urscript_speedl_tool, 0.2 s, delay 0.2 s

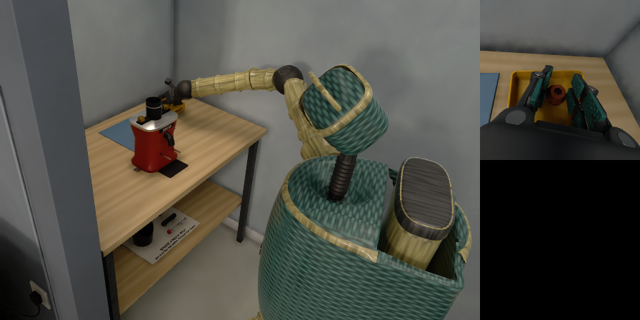R -269 940 1805, -48 59 65, 80 0 60, 37. Base. Camera 991, 6 57 82, 99 -10 0

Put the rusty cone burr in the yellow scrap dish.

speedl(in_tool([-0.003, -0.003, 0.002, 0.00, 0.00, 0.00]), a=5)
rq_move(193)
set_base([0.000, 0.000, 0.00])
